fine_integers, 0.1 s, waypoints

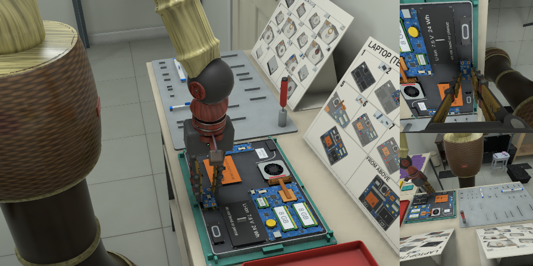R 445 -276 900, -5 13 -99, -100 -9 4, 26. Camera 384 -1005 1539, 6 82 -56, 99 -10 -5
44491,-27650,89964,-22635,20830,1860,2618

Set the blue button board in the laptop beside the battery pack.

44432,-27558,89264,-22702,20803,1869,2368
